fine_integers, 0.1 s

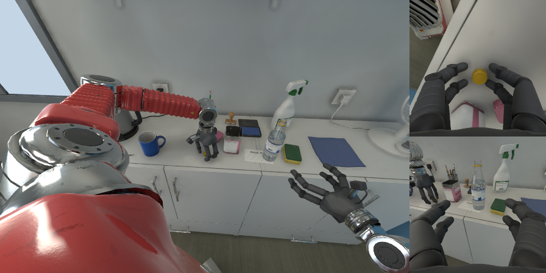R 529 76 145, 47 86 -21, 88 -48 -1, 100, tips 18 -58 147, 18 58 147, -18 58 147, -18 -58 147. L 412 445 15, 0 -1 -100, 17 99 0, 37, tips 19 27 147, 18 -26 147, -18 -27 147, -18 23 147. Camera 73 63 597, 48 55 -68, 76 -65 0
52896,7580,14510,-17577,-10392,-14148,9978,1841,-5798,14664,1842,5781,14676,-1842,5840,14661,-1842,-5764,14651,41199,44535,1499,2696,31260,-81,3739,1852,2733,14651,1842,-2605,14672,-1842,-2697,14658,-1842,2333,14670

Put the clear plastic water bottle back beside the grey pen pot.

52902,7585,14517,-17578,-10391,-14146,10047,1841,-5835,14659,1842,5857,14670,-1842,5930,14656,-1842,-5797,14647,41197,44494,1405,2711,31277,-109,5783,1852,3833,14651,1842,-3905,14672,-1842,-3797,14658,-1842,3933,14670
